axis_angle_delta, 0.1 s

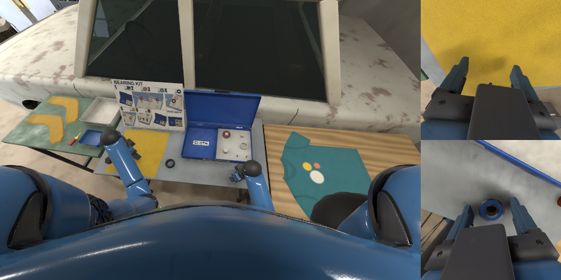R 314 -151 18, 15 8 -98, 49 -87 0, 69. L 433 440 63, 15 10 -98, -60 -79 -17, 78. Base. Head 0 60. Camera 97 0 793, 50 0 -87, 0 -100 0

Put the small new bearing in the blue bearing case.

right position: 0.1 0.0 -0.2; rotation: 0.28 0.96 -0.05 0.1; gripper: 3.2
left position: 0.0 0.0 0.0
base: 0.0 0.0 0.0
